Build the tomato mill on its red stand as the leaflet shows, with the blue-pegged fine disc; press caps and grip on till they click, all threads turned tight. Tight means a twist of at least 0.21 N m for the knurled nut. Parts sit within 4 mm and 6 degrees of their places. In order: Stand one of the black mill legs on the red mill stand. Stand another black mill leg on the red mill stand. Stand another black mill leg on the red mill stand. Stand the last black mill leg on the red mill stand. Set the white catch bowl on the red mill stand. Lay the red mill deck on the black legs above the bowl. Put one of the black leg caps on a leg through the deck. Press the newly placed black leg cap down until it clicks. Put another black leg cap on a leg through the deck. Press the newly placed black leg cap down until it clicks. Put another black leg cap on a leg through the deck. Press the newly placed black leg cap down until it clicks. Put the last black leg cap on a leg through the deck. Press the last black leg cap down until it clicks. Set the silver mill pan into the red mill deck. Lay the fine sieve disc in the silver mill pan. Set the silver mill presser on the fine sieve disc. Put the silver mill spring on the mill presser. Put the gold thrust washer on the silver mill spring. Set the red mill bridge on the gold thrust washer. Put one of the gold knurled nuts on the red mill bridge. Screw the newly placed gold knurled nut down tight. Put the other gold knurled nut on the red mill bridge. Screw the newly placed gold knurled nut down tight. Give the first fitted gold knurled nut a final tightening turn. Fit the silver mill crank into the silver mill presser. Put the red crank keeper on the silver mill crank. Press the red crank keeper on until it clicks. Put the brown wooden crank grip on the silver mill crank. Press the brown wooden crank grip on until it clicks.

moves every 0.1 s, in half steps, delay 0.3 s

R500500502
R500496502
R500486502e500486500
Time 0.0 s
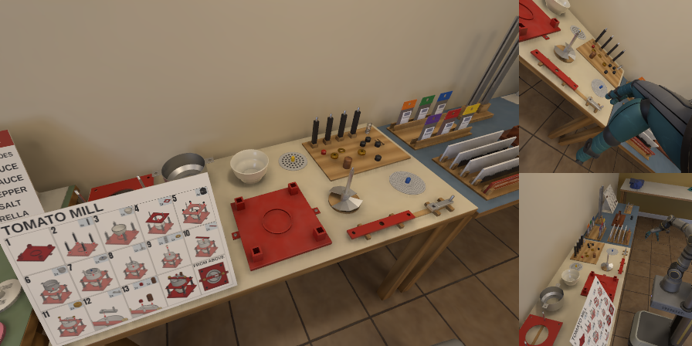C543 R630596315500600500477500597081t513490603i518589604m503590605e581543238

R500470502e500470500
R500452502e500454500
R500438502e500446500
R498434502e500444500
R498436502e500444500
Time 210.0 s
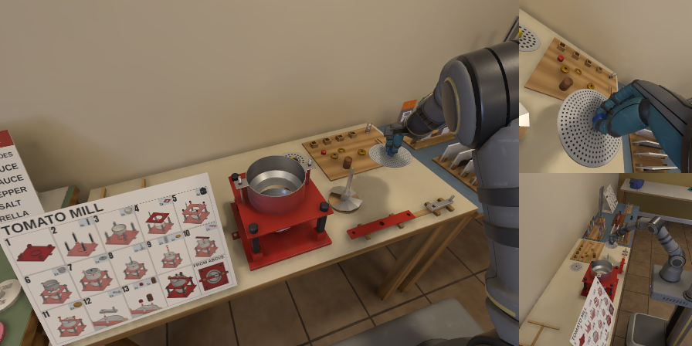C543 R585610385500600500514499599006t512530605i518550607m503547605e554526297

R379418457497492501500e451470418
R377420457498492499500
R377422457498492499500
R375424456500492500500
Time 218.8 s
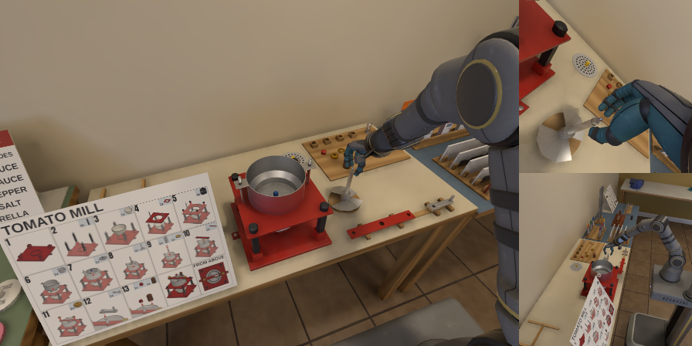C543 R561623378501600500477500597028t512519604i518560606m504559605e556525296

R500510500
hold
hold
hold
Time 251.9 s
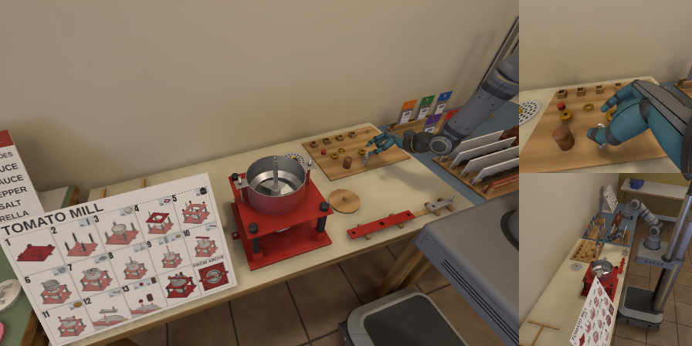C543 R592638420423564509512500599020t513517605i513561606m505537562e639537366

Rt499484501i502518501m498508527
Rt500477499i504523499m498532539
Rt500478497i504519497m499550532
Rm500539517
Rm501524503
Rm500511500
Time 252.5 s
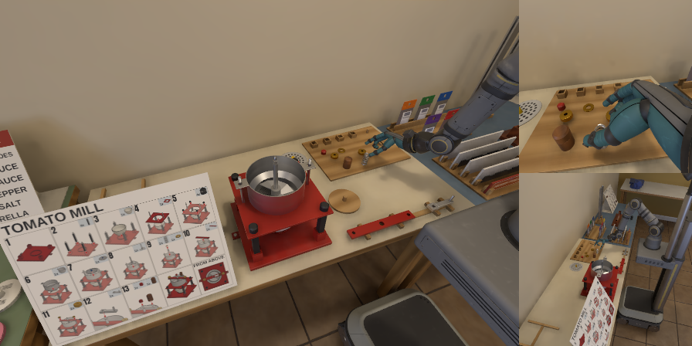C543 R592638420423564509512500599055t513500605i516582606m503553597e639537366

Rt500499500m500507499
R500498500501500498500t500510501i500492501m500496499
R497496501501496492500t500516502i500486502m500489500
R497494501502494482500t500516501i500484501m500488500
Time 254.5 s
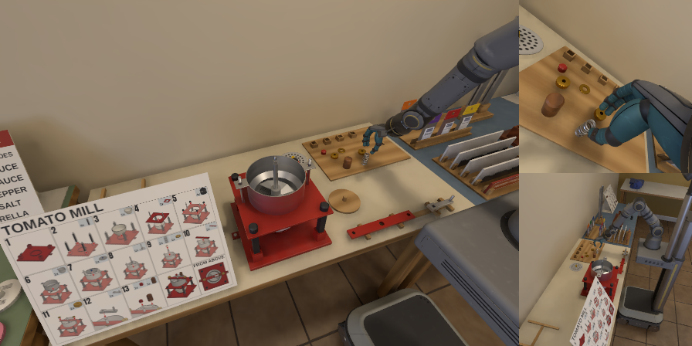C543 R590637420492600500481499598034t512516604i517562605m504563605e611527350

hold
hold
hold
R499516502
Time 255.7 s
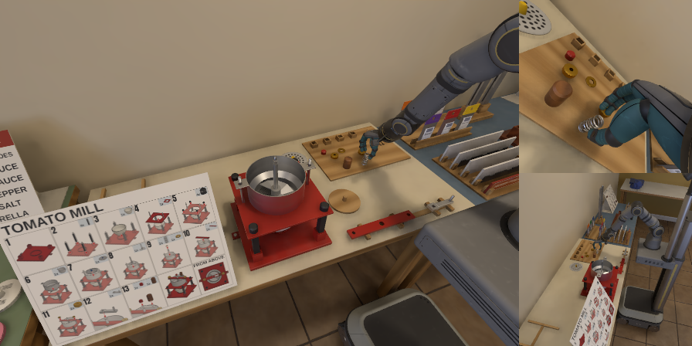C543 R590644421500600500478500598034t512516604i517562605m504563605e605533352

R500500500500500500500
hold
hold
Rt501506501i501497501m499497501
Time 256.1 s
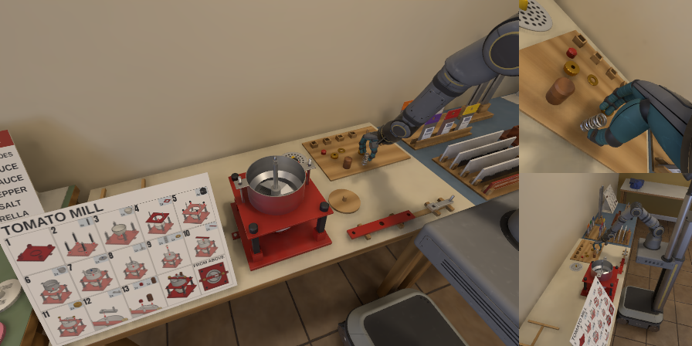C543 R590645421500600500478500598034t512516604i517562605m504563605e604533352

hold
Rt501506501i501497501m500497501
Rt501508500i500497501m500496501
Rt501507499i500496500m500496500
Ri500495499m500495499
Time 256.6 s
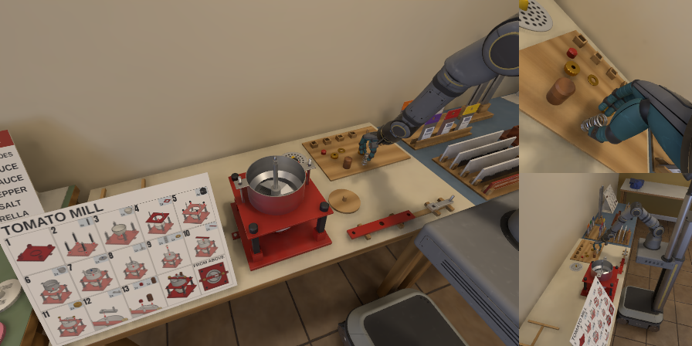C543 R590645421500600500478500598027t513521605i518560606m503560606e604533352

Rt500503500i500494499m500494499
Ri500495499
Rt500502500m500495499
Rt500505499i499496500m501495499
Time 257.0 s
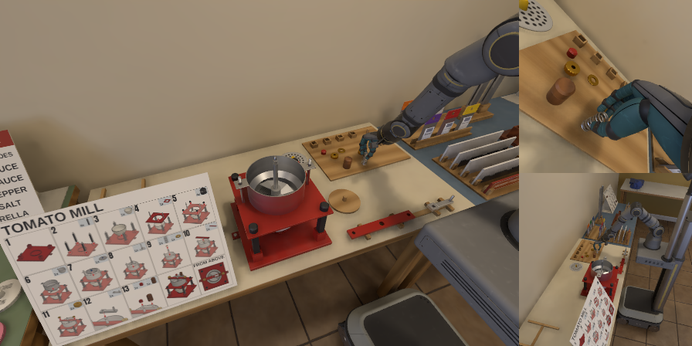C543 R590645421500600500478500598015t514527604i518555606m503555606e604533352

Rm501494499
Rt499506499i499496500m501494498
Ri499495498m501493497
Rt498507498i499497499m501494497
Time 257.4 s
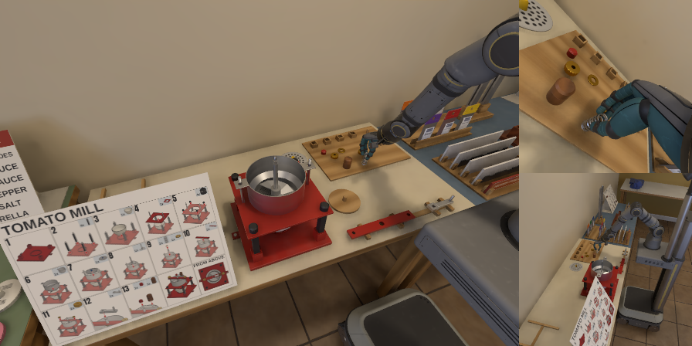C543 R590645421500600500478500598013t514526605i518552606m504552606e604533352

R502498501t498510497i500499499m500494497
R502496501m499495497
R502494501t498511496i501501499
Rt498511496i501501499
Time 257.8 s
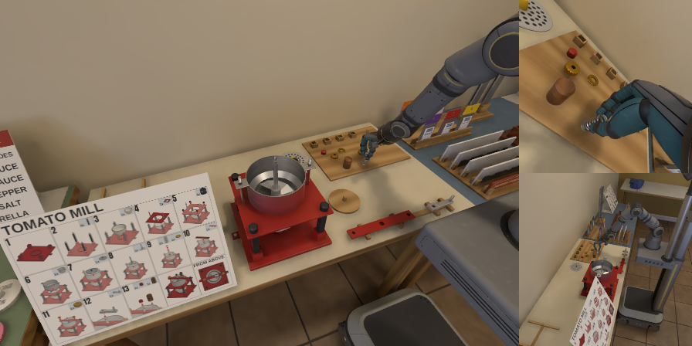C543 R590645421500600500478500598013t513525605i517551606m504551605e604533352

Rt498512495i501500499
Rt498512495i501498499m501492496
hold
hold
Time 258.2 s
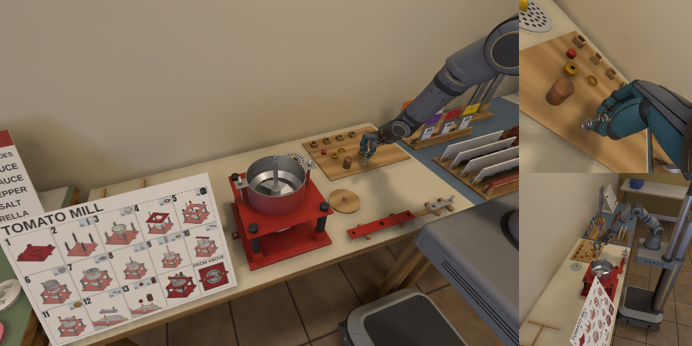C543 R590644421500600500478500598012t513528604i518553605m503553605e605533352

Rt497501501i498495500m501495500
Rt497502502m501493500
Rt498504501i497494500
Rt500509499i498494499m501491498
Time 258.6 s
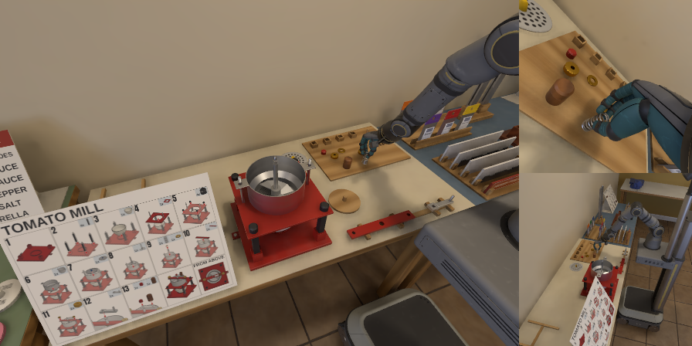C543 R590644421500600500478500598012t512528604i519552605m503554606e605533352

Rt501514497i499496500m500490496
Rt502515496i500498500m500490495
hold
hold
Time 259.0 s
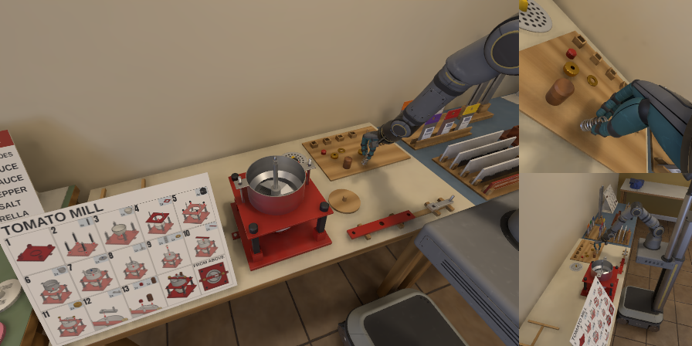C543 R590644421500600500478500598012t510525606i516548605m504551607e605533352

hold
R500484500
R498466499
R491438495500498500500
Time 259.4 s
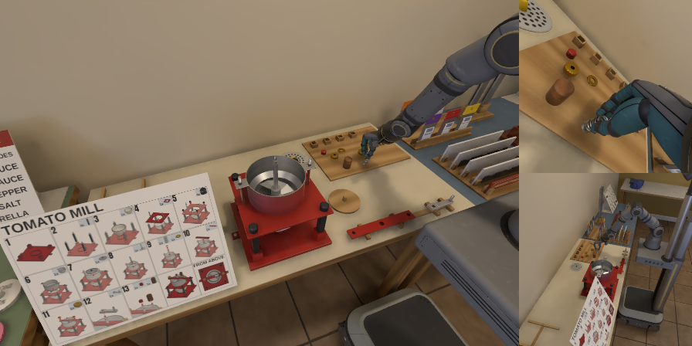C543 R590644421500600500478500598012t512526606i516549606m503551607e605533352

R482416485500496500500
R462404469500492500500
R440400453500488500500
R420410438498484499500
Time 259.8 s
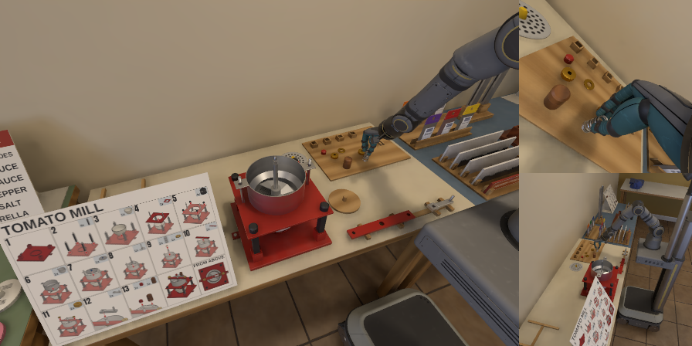C543 R589637420500600500477500597012t512526606i516549606m503551607e607528348

R409418429498480499500
R402428423498478499500
R399432421498478499500
R397434421500478500500
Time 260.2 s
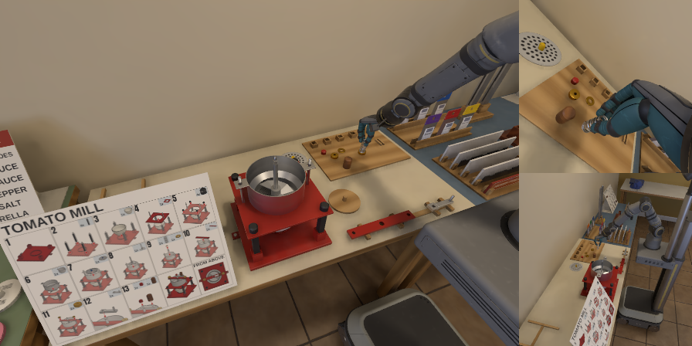C543 R578622412501600500470500595011t512526606i516549606m503551607e609520336

R397434421500478500500
R397434421500478500500
R397434421499478497500
R397434421498478499500
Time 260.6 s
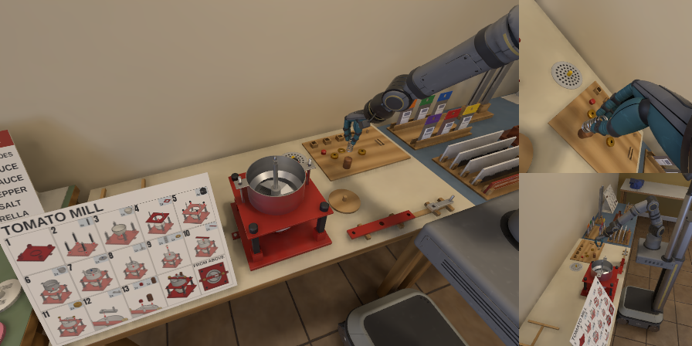C543 R561611400501600500459500591011t512526606i516549606m503551607e609517326

R397434421498478499500
R399434421500478500500
R399434421500478500500
R397434419500478500500
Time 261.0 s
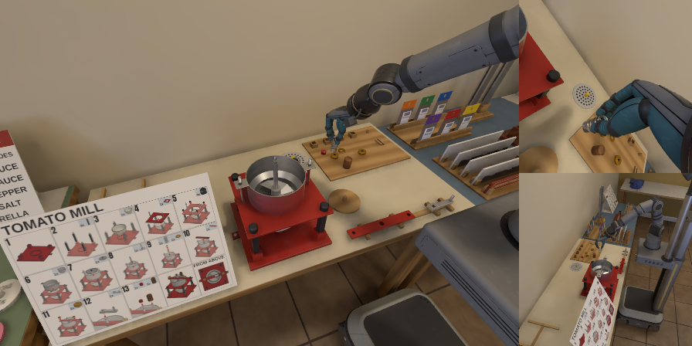C543 R544601388502600500448501585011t512526606i516549606m503551607e610515320

R397436419498478499500
R397436421498478499500
R397438421500478500500
R404444425500478500500
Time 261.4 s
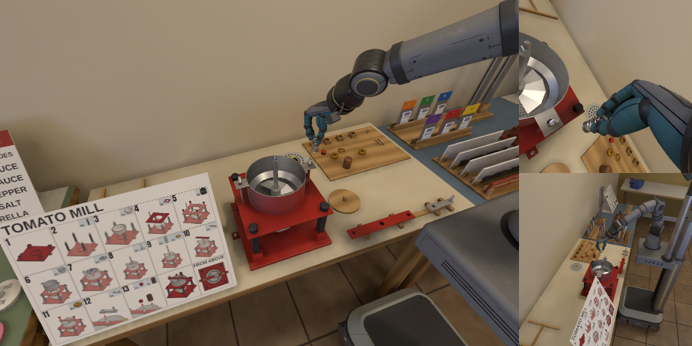C543 R528591375502600500438501579011t512526606i516549606m503551607e608516318

R414450431500482500500
R432458446500484500500
R448468460
R469480478
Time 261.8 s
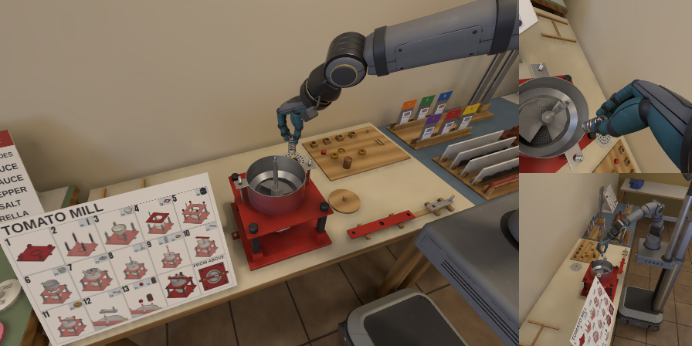C543 R511582363503600501430502571011t512526606i516549606m503551607e602519317

R486490491499496502500
hold
hold
hold
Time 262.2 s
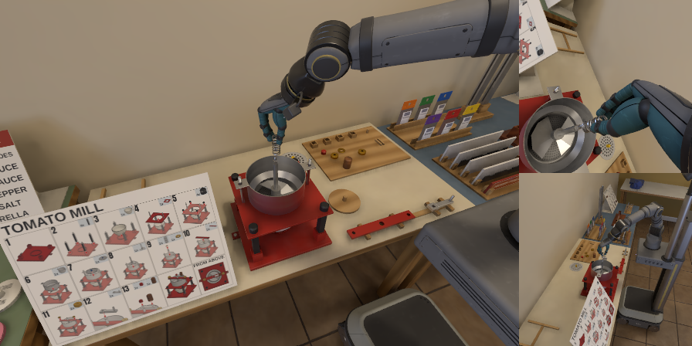C543 R505578358503600501426502568011t512526606i516549606m503551607e598522316

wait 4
R503498503
hold
hold
R500504500497500497500
R498510499494500494500
R498516499
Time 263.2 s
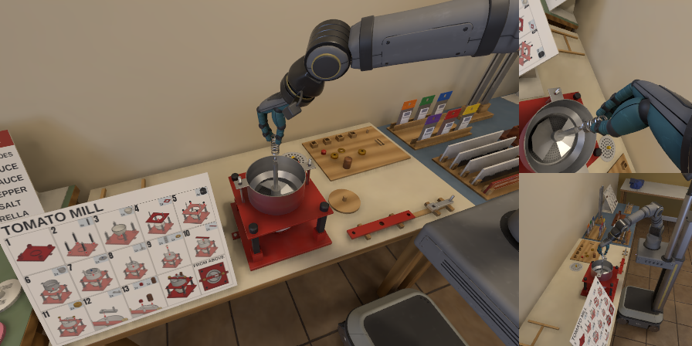C543 R505578358502600501426501567011t512526606i516549606m503551607e599522317

R500518500
R502518501
R501518503
R501524503
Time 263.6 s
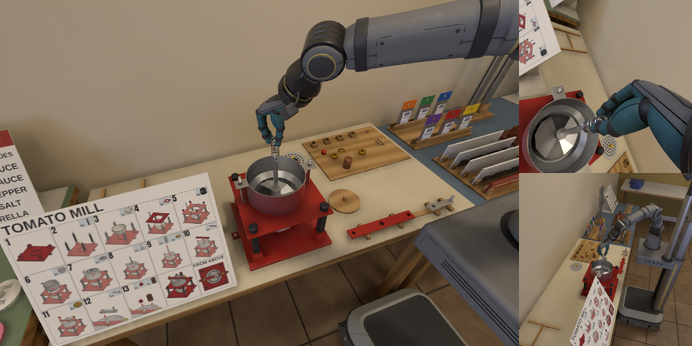C543 R504580358505600498426505567011t512526606i516549606m503551607e597523317

R501530503
R504542501
R504554501
R502568501
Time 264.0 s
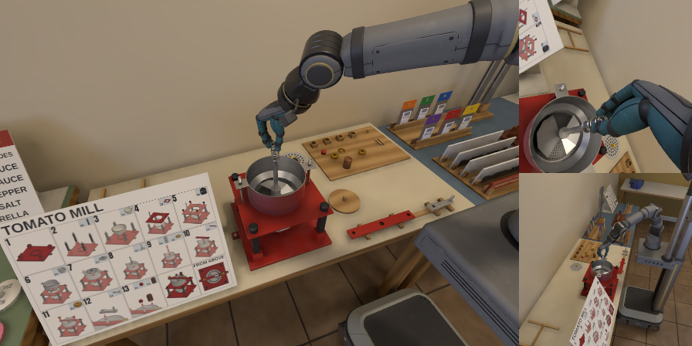C543 R504583358505600498426505567011t512526606i516549606m503551607e596523317

R501574503
R502574501
R504572501
R502560501500500500500
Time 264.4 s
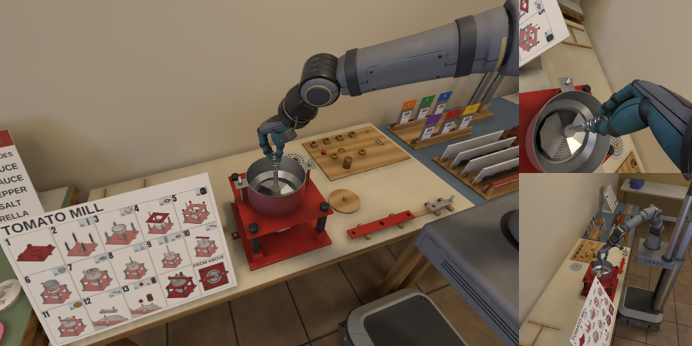C543 R504593358505600498426505567011t512526606i516549606m503551606e595525317

R501550503
R501534503
R501522503
hold
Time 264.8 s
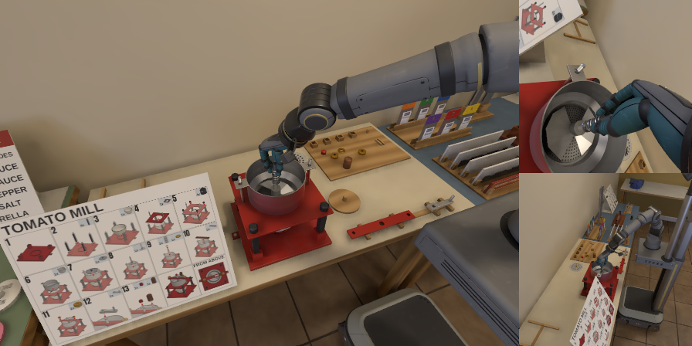C543 R504603358505600498426505567011t512526606i516549606m503551606e592527317

hold
hold
hold
Rt499503499i501501500m500499499
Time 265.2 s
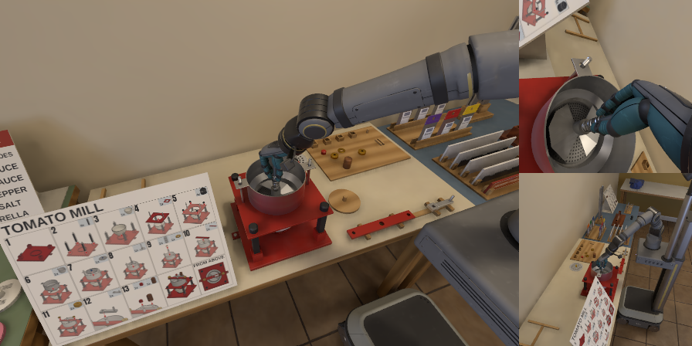C543 R504606358505600498426505567011t512526606i516549606m503551606e591528317

Rt500501500
R501496503t500499500i499500500m500501500
Rt500499500i499501500
Rt500499500i499502500m500501500
Rt500498500i500503500m500502500
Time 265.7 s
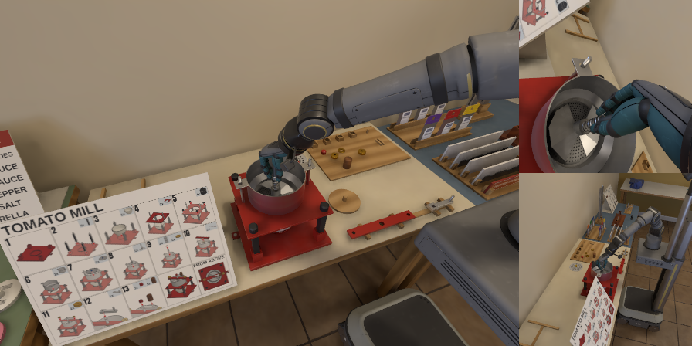C543 R504606358505600498426505567014t512525606i517550606m503553606e591528317

Rt500495499i500505500m500505500
Rt500492498i501509499m500509499
R502498501t501492498i501510499m500510499
R505480504t501495499m501505499
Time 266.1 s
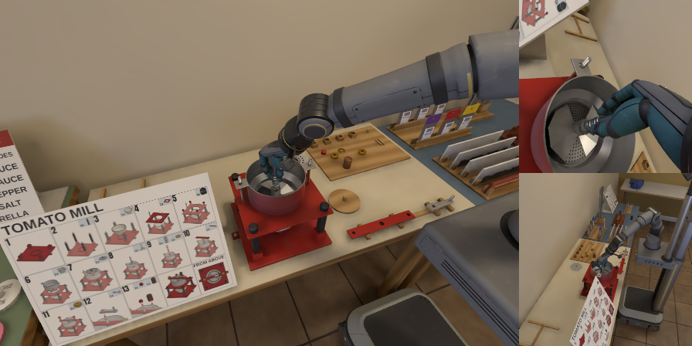C543 R504606358505600498426505567019t512522606i516553606m503555607e591528317

R507458509i501503500
R512432513
R514416515
R514418515t500501500
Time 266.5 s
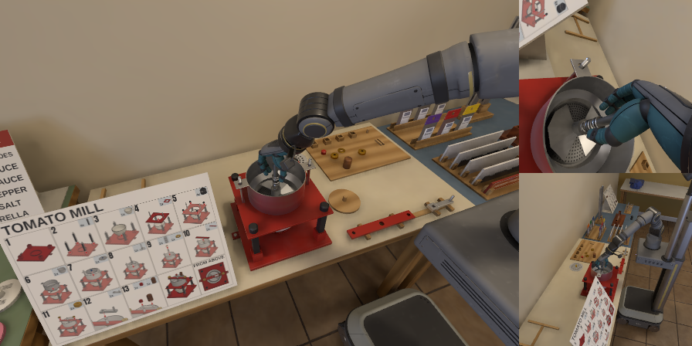C543 R505604359505600498426505567035t513515605i517563605m504563605e592527317

R512430515
R507456509
R504476506
hold
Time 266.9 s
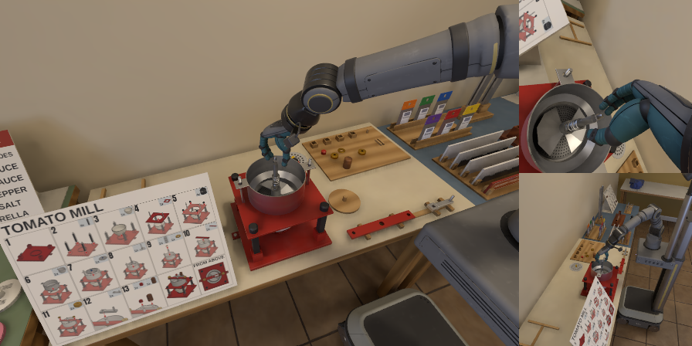C543 R506592361505600498426505567034t513516605i518562605m504563605e596524318

hold
hold
hold
Rt500498501i500504501m500497499
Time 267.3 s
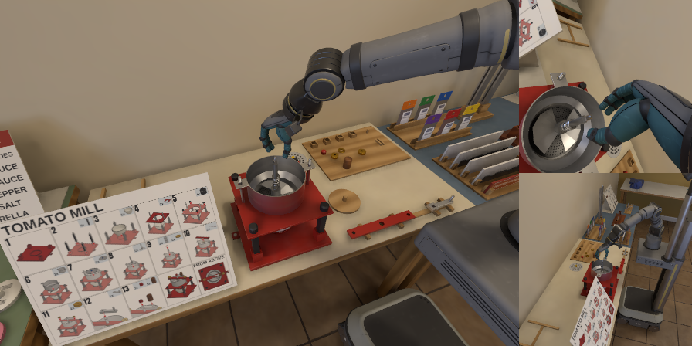C543 R507589361505600498426505567034t513516605i518562605m504563605e597523319

Rt499490501i498512501m500486490
Rt500481500i497520500m501477476
Rt500477498i496522497m501479467
Rt501482498i497515497m502488471
Rt500490498m501496481
Rt500496499
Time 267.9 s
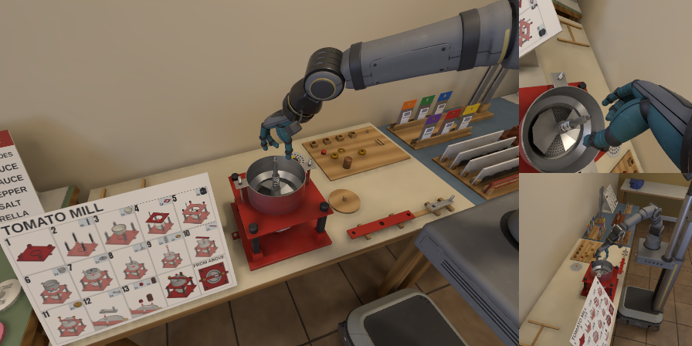C543 R507589361505600498426505567049t513500605i515582606m504541583e597523319

Rm500500495
Rt500502501i500498501
R510504512t500509500i499490498
R524512528t500512496i499483490
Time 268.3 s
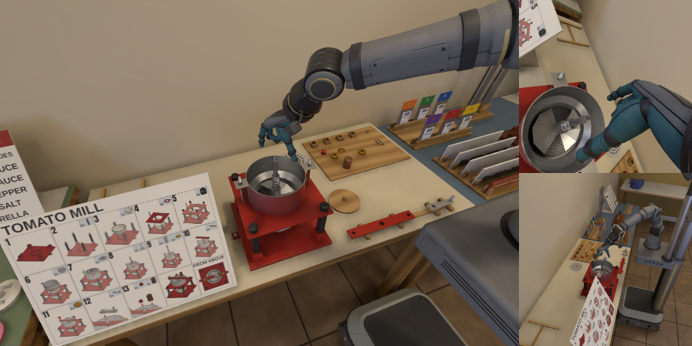C543 R507589361505600498426505567061t513490603i513589604m505537564e597523319

R541524553t500512494i500486488
R558536574i501490489
R572550590501500503500t501502493i500497495
R580558597i500496498
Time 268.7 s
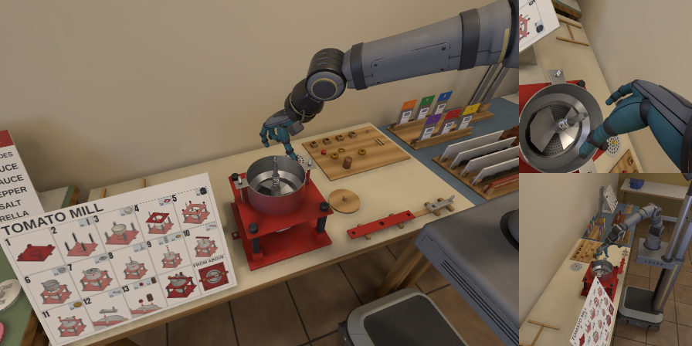C543 R509590364505600498426505567039t512503602i513572596m505537562e598522320

R583566600
R581570599t499498488
R581572599501500503500t499502493i500499500
R581574599t500504495
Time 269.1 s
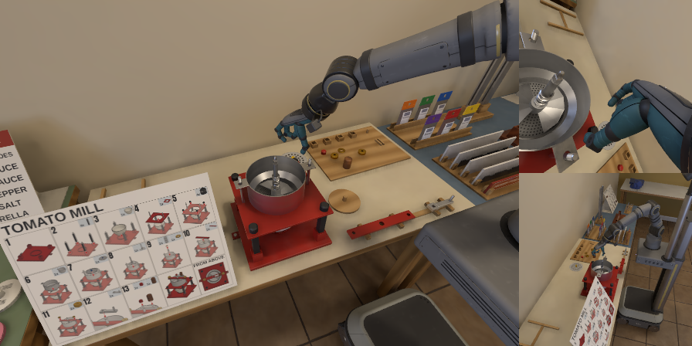C543 R521599378504600498426504567032t513507598i513567591m505537562e602521325

R581574599t500504497
R581574599t500501500i500499500
R581574599t500504500i501494499m500500499
R581574599499500502500t500502500i500499500m500499500
